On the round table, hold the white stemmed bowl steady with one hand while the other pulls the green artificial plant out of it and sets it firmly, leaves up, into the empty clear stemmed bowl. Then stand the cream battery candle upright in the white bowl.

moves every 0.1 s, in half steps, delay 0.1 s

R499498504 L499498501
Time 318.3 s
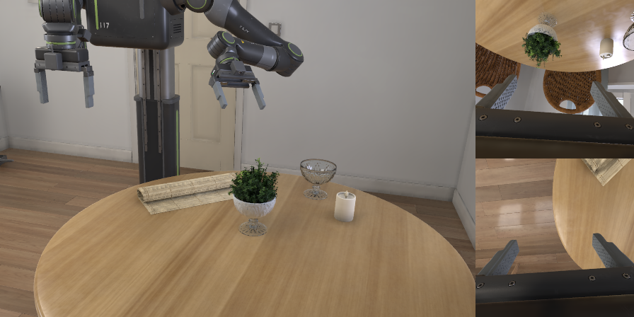C519 R399563518500600500597500476110e380535583 L506569551532565431586511550110e540547638

L501502499500504494500
L504506493501510487500
L508514486503520476500
L512522478504528463500
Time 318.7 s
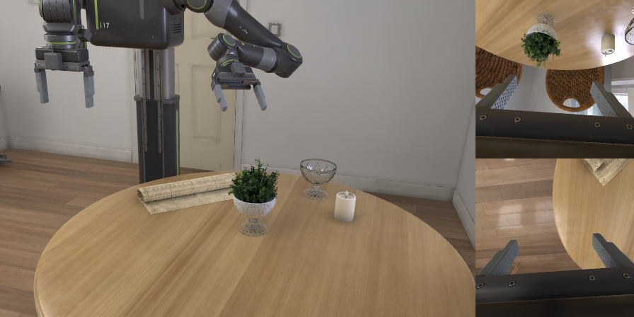C519 R399563518500600500597500476110e380535583 L507571548532563429591501542110e539549640

L515526478505534450500
L515528478508540442500
L512528481510542439500
L511526485512540437500
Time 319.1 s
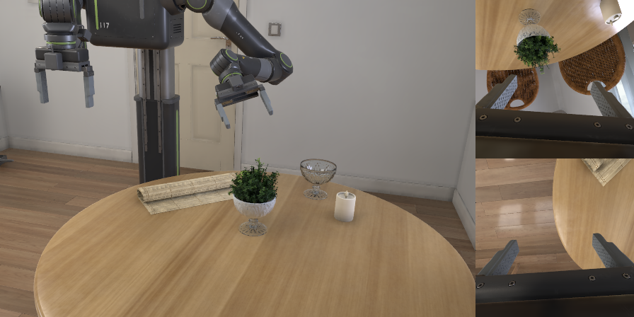C519 R399563518500600500597500476110e380535583 L510578543535553423591460514110e531557646

L507524487513538436500
L502524489513538436500
L500524489515538437500
L498524490515538437500
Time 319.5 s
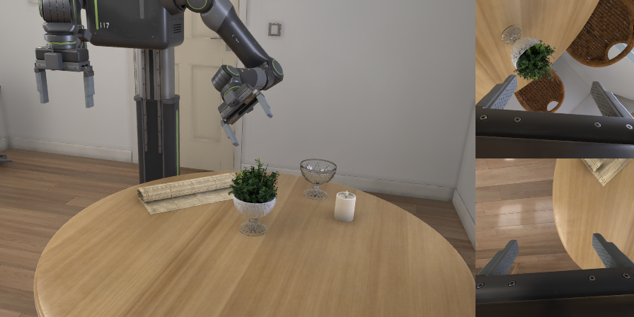C519 R399563518500600500597500476110e380535583 L512584540535544418561422484110e525563651

L497524489515536437500
L494524489514534434500
L492524488514534434500
L492526488516534436500
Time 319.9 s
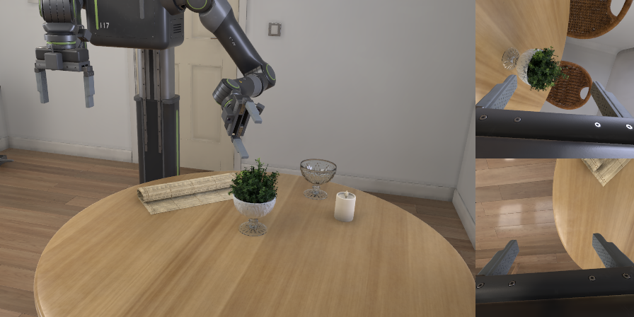C519 R399563518500600500597500476110e380535583 L511589536532537413510407464110e519567653

L494526486516534436500
L492528485514534434500
L494530483516532433500
L495532482516532433500
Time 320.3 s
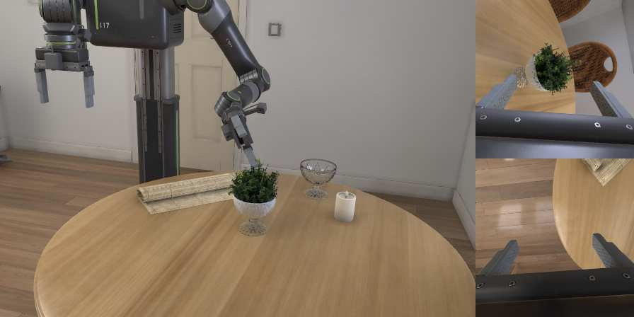C519 R399563518500600500597500476110e380535583 L510596532528533410455422457110e515570652

L495536482516532436500
L495538479516530436500
L499538477516528436500
L502536477516528439500
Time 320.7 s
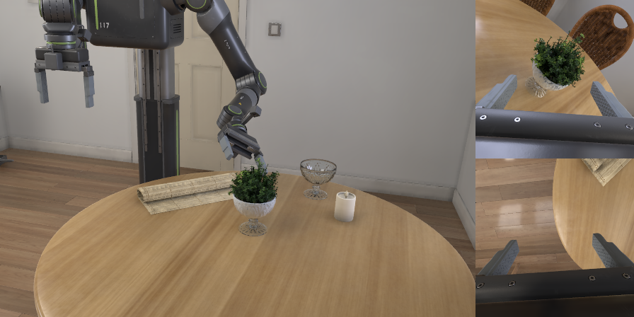C519 R399563518500600500597500476110e380535583 L509605527523532408415460465110e512572648

L502534480514524447500
L504528484510520457500
L502522489509516467500
L501514493506510479500
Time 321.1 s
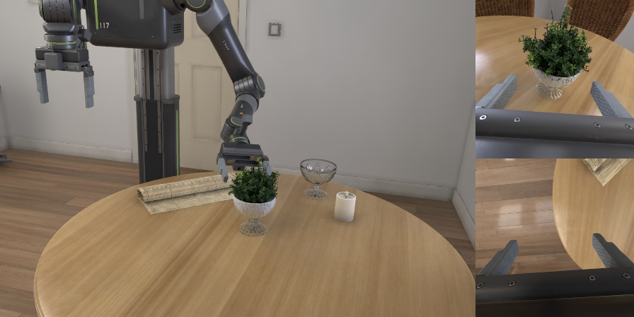C519 R399563518500600500597500476110e380535583 L510612523519533408403495478110e511573644

L500508497504506490500
L499502501503502497500
hold
hold
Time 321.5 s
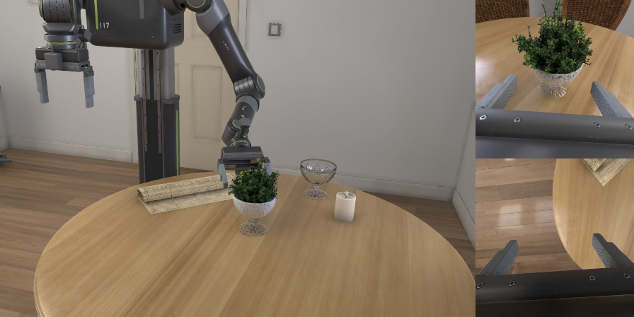C519 R399563518500600500597500476110e380535583 L510613522518534408402500481110e511574643

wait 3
L499496504
hold
L499498504
hold
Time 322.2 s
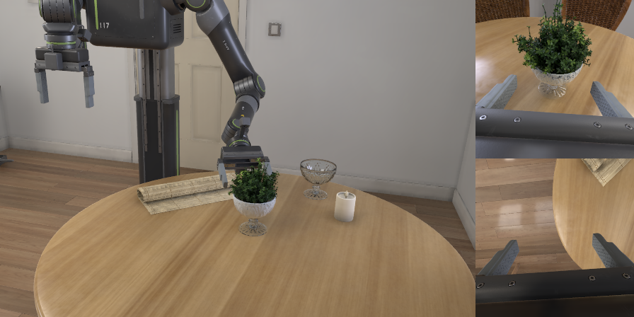C519 R399563518500600500597500476110e380535583 L510613523518534408402500481110e511573643

hold
L502502486499500499500
L506506470
L507510463
L507512460
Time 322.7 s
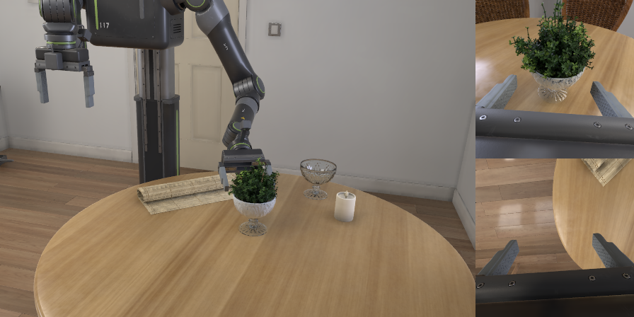C519 R399563518500600500597500476110e380535583 L511615517518534408402500481110e510574637

L508512461
L507510466
L504508469
L505506472
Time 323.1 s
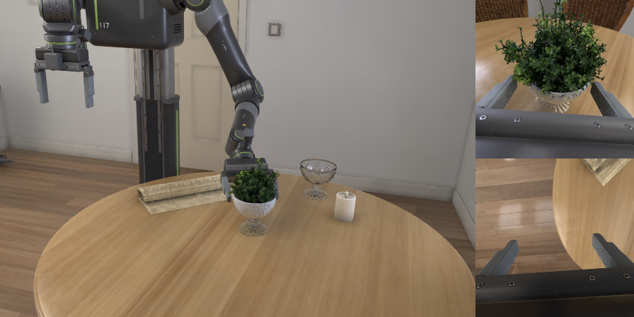C519 R399563518500600500597500476110e380535583 L513618508518534408402500481110e509575629

L503504476
L502502483
L501500493
hold
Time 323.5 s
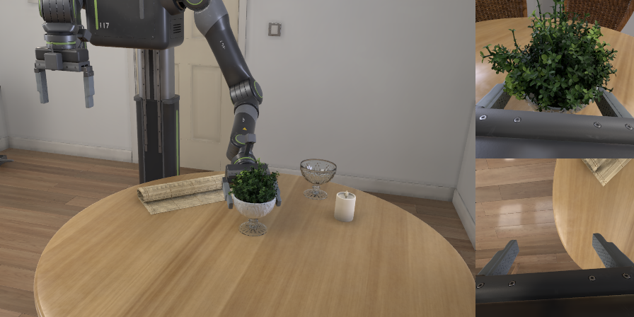C519 R399563518500600500597500476110e380535583 L514619504518534408402500481110e508575624

hold
L499496501500500500494
hold
L499498501
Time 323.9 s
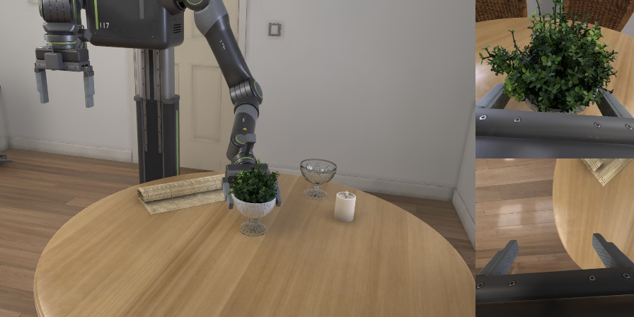C519 R399563518500600500597500476110e380535583 L514619504518534408402500481110e508575624

hold
L500498503500500500494
hold
L499496504
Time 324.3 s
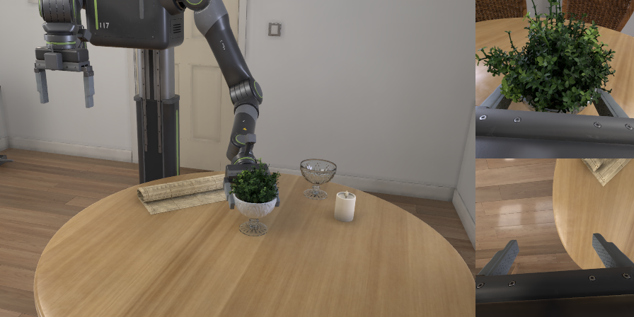C519 R399563518500600500597500476110e380535583 L514619504518534408402500481102e508575624

L502488513500506500500
L507480525500516500494
L503482541499526499500
L496490554499532499500
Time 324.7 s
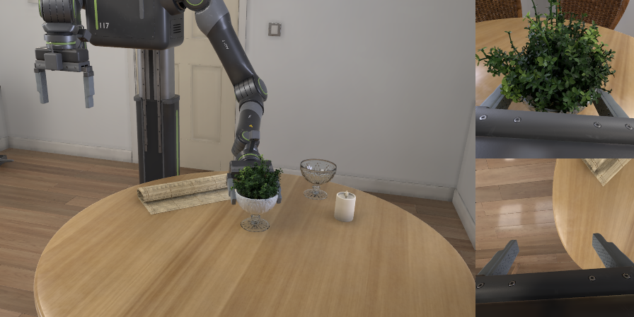C519 R400563517500600500597500476110e380535583 L515617509508534406400500492102e514572629

L487496540500526500500
L481496518500516500500
L479494505497510500500
L477494504497508500500
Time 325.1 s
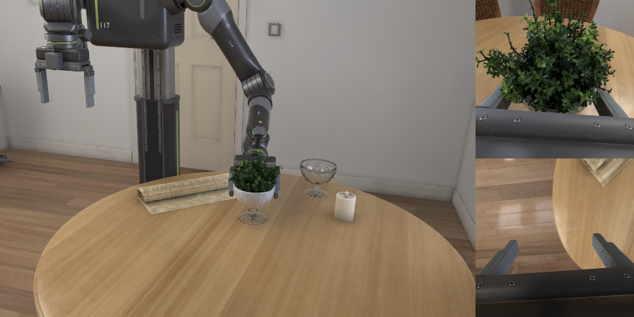C519 R399563518500600500597500476110e380535583 L512617514494534406400500507102e518570634

L478496507500510500500
L479498511500510500500
L479498511501510499500
L462496509501514499500
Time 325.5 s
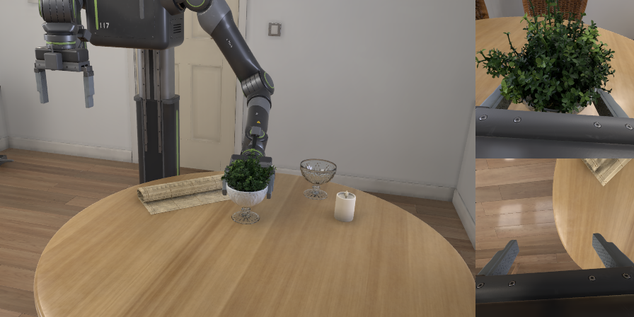C519 R399563518500600500597500476110e380535583 L507617516487533407401500514102e517570635

L431496507503524500500
L405494505501530501500
L398494504500530500500
R497498503 L398494504499528499500
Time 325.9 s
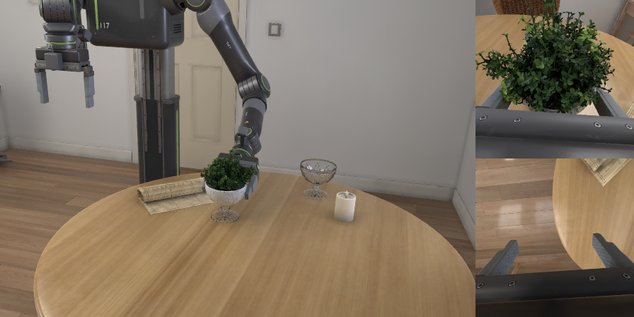C519 R399563518500600500597500476110e380535583 L489617516468534412406500534102e513573634

L398494504500526500500
L400494502500524500500
L400494502499520501500
L401496504499518501500
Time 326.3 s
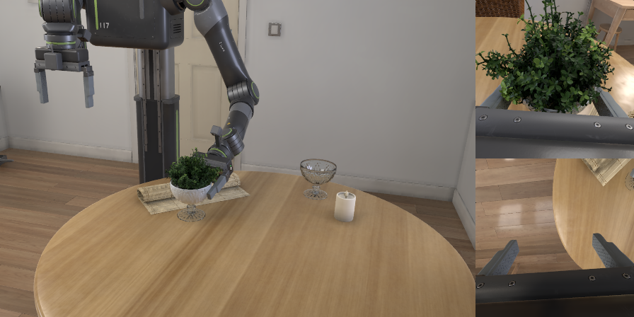C519 R399563517500600500597500476110e380535583 L467617516453534419413500550102e503578631

L401494507500518500500
L403494508500518500500
L404494507499516501500
L403496508499514501500
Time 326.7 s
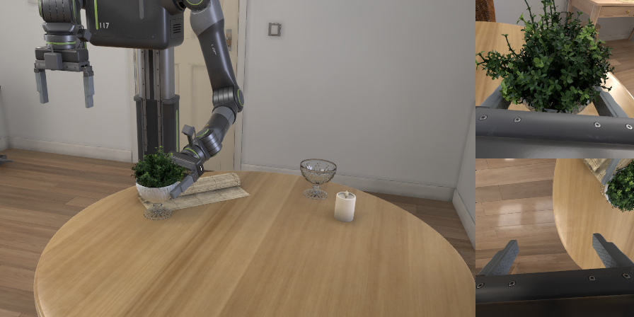C519 R399563517500600500597500476110e380535583 L445617517443534426421500561102e490582629

L403496508499512499500
L405496508500512500500
L408494508499510501500
L421496506
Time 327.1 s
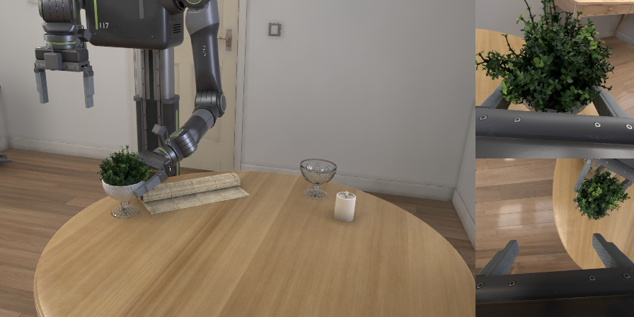C519 R399563517500600500597500476110e380535583 L424617518436534431426500568102e475585627

L441500502500502500500
L460504502500502500500
L480510504500502500500
L493512505
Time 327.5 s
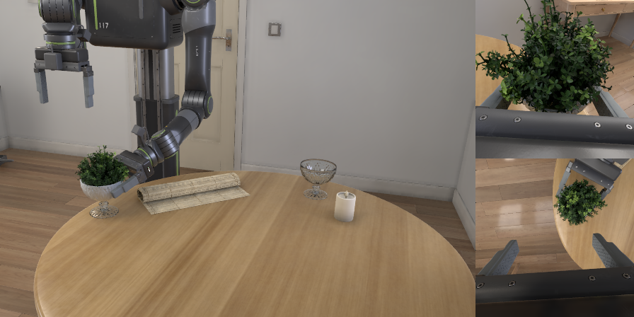C519 R399563517500600500597500476110e380534583 L415618518435534432427500569102e467585626

hold
hold
hold
L500500503501502499510
hold
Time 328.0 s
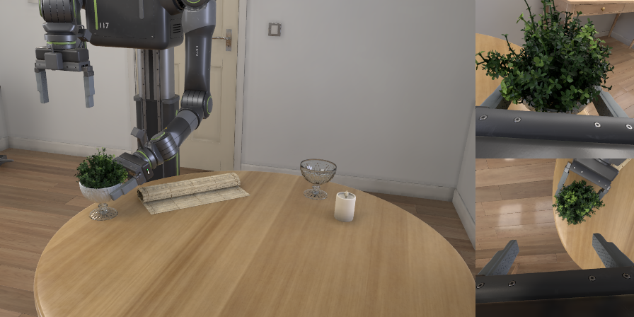C519 R399563517500600500597500476110e380534583 L415619518435534432427500569102e467585626

hold
hold
L499498501
hold
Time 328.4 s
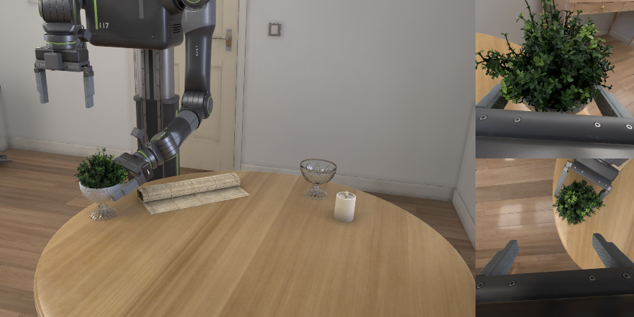C519 R399563517500600500597500476110e380535583 L415619518435535432428500569110e468585626

R497504506500504497500 L505494507
R499514507502510489500 L516488518499498501500
R498526509506520481500 L530482533
R495536512507528474500 L540478545
R493542513509534470500 L544470552500502500460
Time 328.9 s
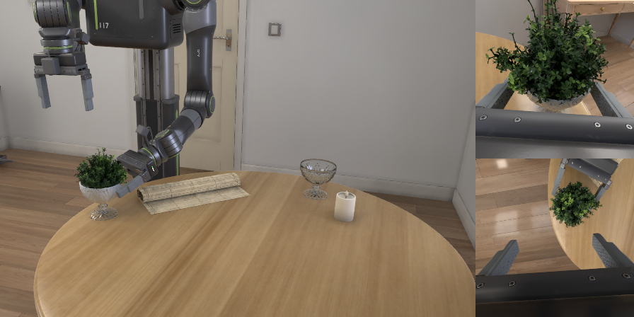C519 R399568518510599503593492465110e376539585 L420617523435534432427500569110e472585633

R493542513510536468500 L544460552499506501460
R492540512513536468500 L536446544500514503460
R492538512513534468500 L521426527501524501500
R490536510513534468500 L507414507504532496500
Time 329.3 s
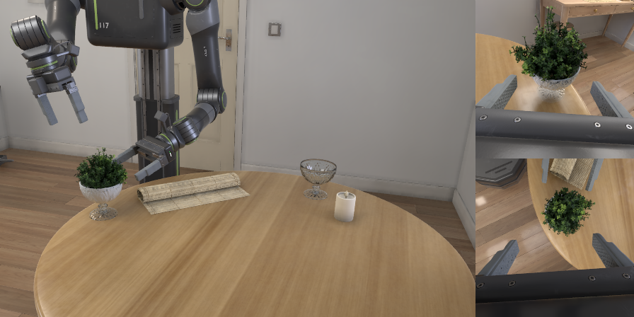C519 R398577521535594505576475440110e368547588 L429607533430534437433499574105e484583639

R488536510513536468500 L499416483509536487469
R488536510513534468500 L496426466511534483500
R489534512513534468500 L489438459508528483500
R489532512513534468500 L486454465505522486500
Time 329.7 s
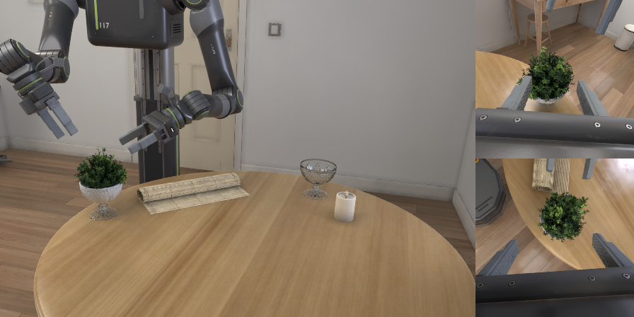C519 R396586522557582502550467420110e360556594 L429589528420544459453499589067e494580617

R489530512514534470500 L484470479502516491500
R493530510516534468500 L487482491501512496500
R496530510514534467500 L493492499500506497500
R499532510514534470500
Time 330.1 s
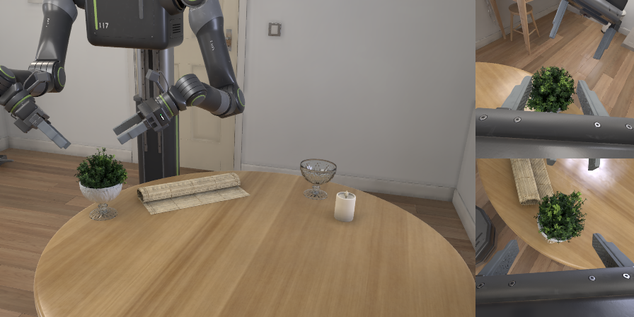C519 R394593524575566493519469407110e354564602 L426584524419550469464499593067e494577607

R500534508514534470500 L500498503
R503536508516532468500
R507540507516532468500
R514544505516534471500
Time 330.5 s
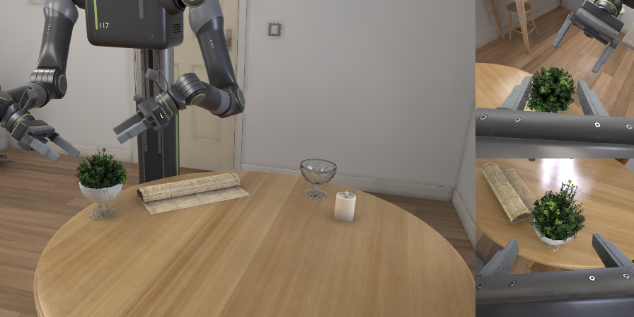C519 R395601525585548479488480403110e353570611 L426584524419550469464500593067e494577607

R521546506517532472500
R523542508515528478500
R520534508511520485500
R513522507508512491500
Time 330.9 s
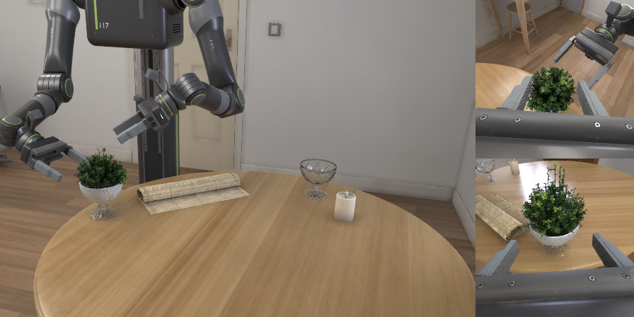C519 R400611526587536465463497407110e357574617 L426584524419550469464500593067e494577607

R506508503
R500500503500502500500
hold
hold
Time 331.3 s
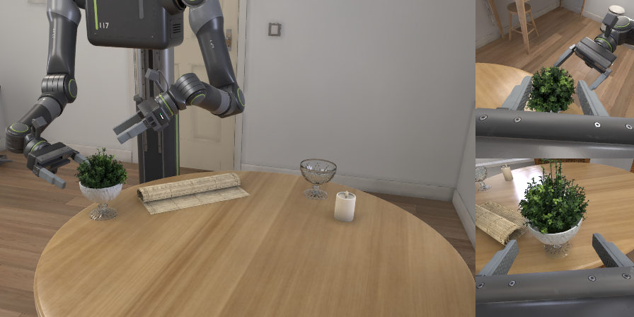C519 R401614526586534462459500409110e357574618 L426584524419550469464500593067e494577607

R500498503
hold
R499496504
hold
hold
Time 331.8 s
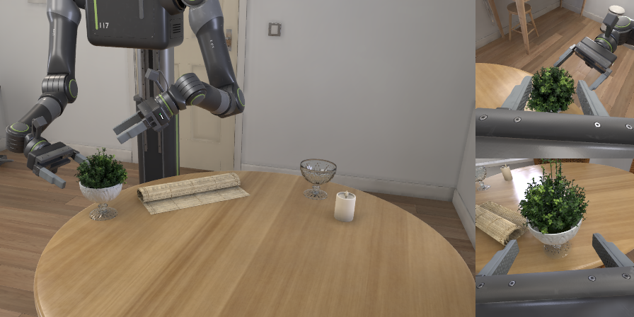C519 R401613527586534462460500409110e358575618 L426584524419550469464500593067e494577607

hold
R517504494 L484504496
R535512486499498499500 L470510491499498501500
R542514481 L461516486
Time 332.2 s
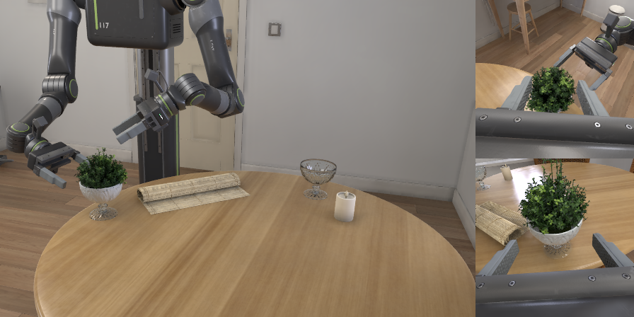C519 R404614525586534462460500408110e359573615 L424585523419550469464500593067e490578607

R542514481 L458522486
R539512484 L461520489
R536508487 L466518493
R532506489 L472514495
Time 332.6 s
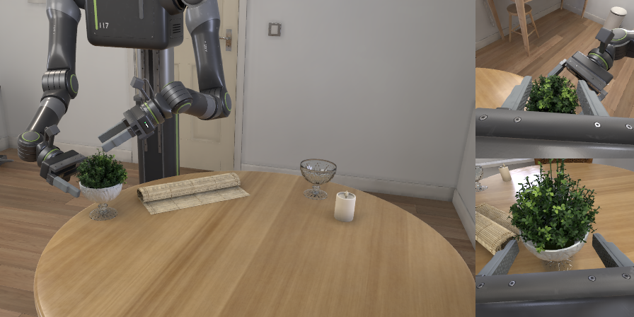C519 R413618521586534463460500408110e362567607 L416590519419549468463500593067e480580605

R524504492501502501500 L479512497501502499500
R510500495 L487506499
hold
L499498504
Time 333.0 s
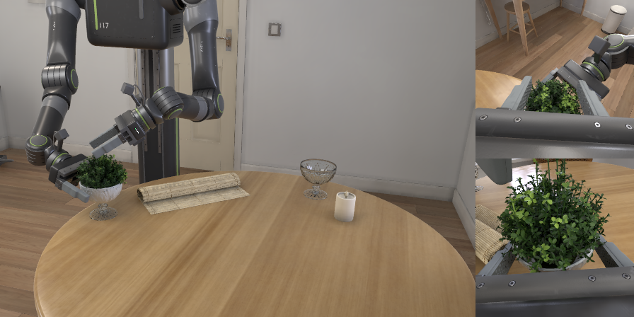C519 R417619519586534462460500408110e364564603 L412592518419550469464499593067e477580604

R497496506 L500498503499500499460
L500498503
hold
hold
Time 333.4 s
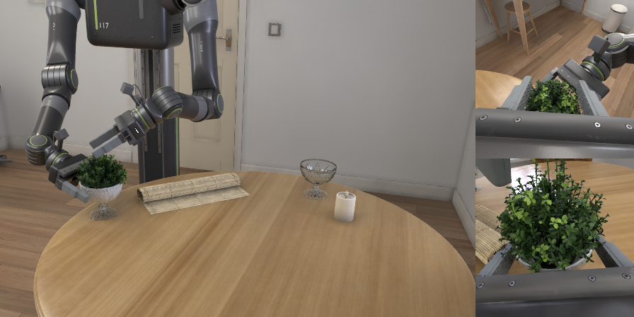C519 R417619519586534462460500408110e364564604 L412592519420550469464500593067e477580604

hold
hold
hold
hold
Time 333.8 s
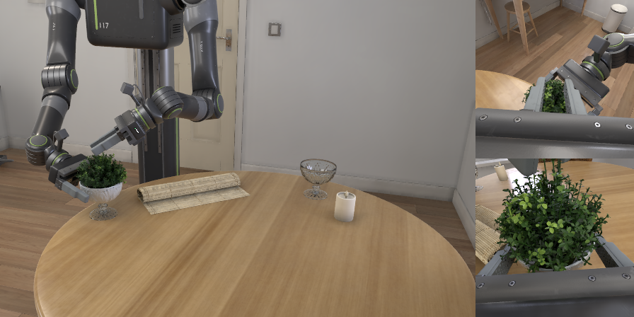C519 R417619519586534462460500408110e364564604 L412592519420550469464500593027e477580604

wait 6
R497494506
hold
hold
hold
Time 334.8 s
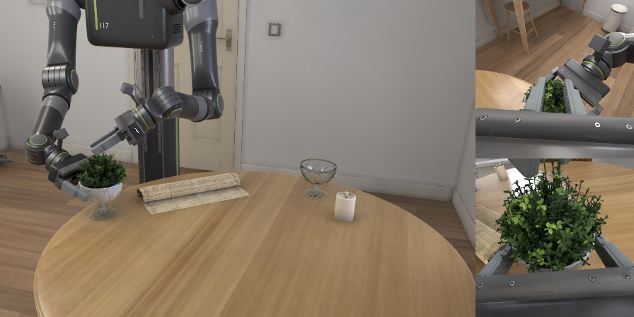C519 R417619519586534462460500408110e364565604 L412592519419550469464500593027e477580604

R499498504500500500497 L499498501500500500497
hold
R499496504
hold
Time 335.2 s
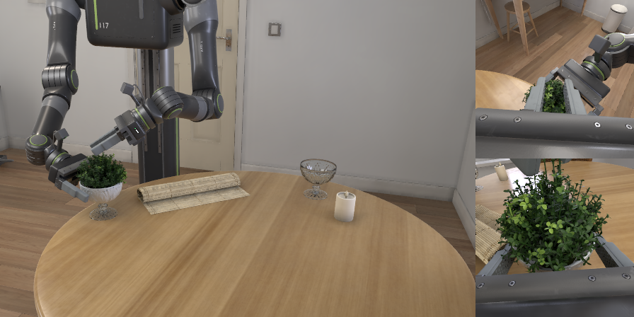C519 R417619519586534462460500409110e364565604 L412592518419550469464500593024e477580604

L499498504500500500497
R499496504499500499497
L499498501500500500497
R497496503500500500497 L499498501
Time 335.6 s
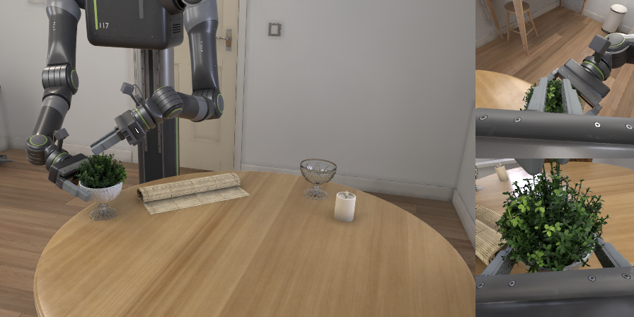C519 R417619519586534462460500409104e364565604 L412592519419550469464500593018e477580604

L499498501500500500497
R499496504500500500497
L497498503500500500497
hold
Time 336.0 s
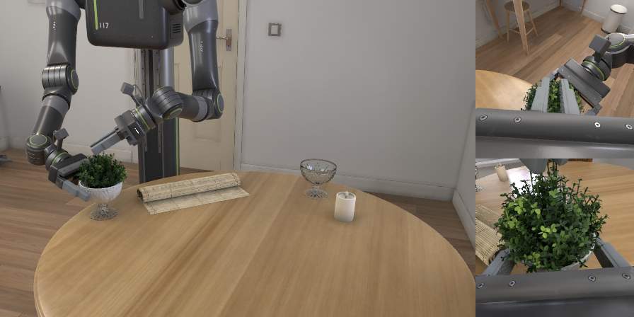C519 R417619519586534462460500408102e364565604 L412592518419550469464500593012e477580604

L499498504500500500497
L500498503
L500500503500500500497
hold
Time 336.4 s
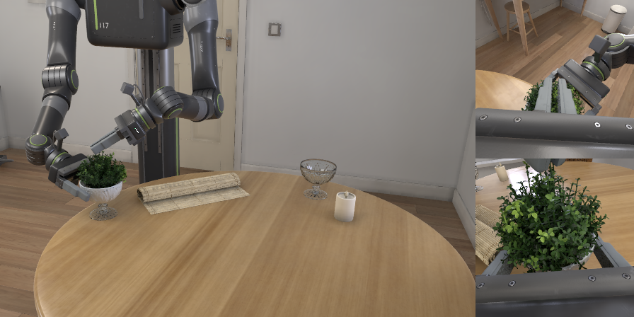C519 R417619519586534462460500408102e364565604 L412592518419550469464500593007e477580604

L497496503
L499478501500500500500
L499454501499498501500
L500434503
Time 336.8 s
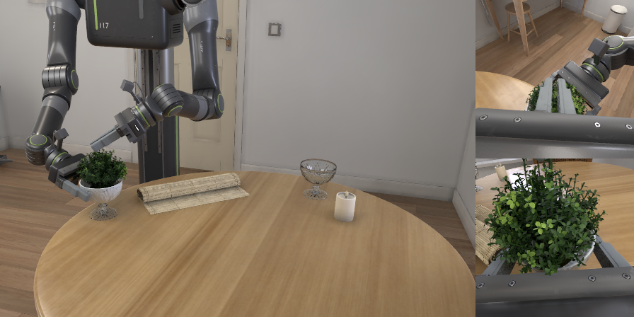C519 R417619519586534462460500408102e364565605 L412587518419550468463500593007e478580603

L509428505
L534440513
L563458523
L585476529
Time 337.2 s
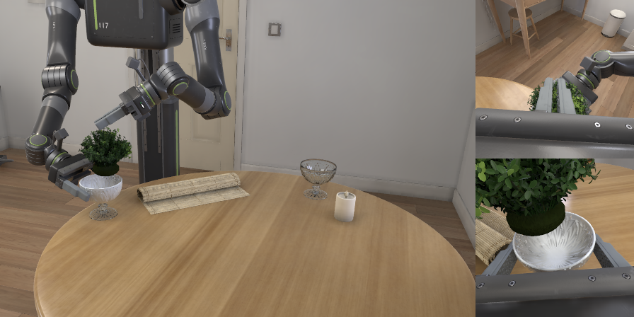C519 R417619519586534462460500408102e364565604 L420575521420550468463500593006e489577601

L596488532
L599496532500498500500
L598496533
L596496532499496501500
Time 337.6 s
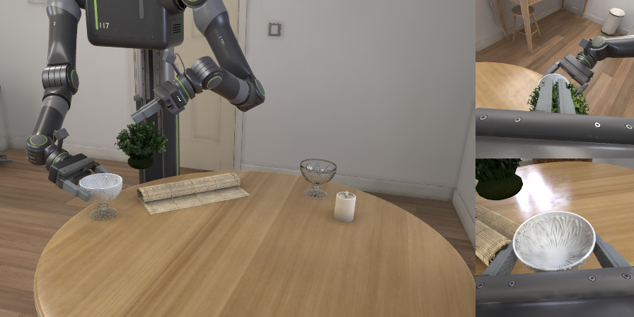C519 R417619519586534462460500408102e364565605 L442573528420550467462500593006e515567609

L597496530
L599496529500496500500
L600496530500494500500
L597498530500494500500
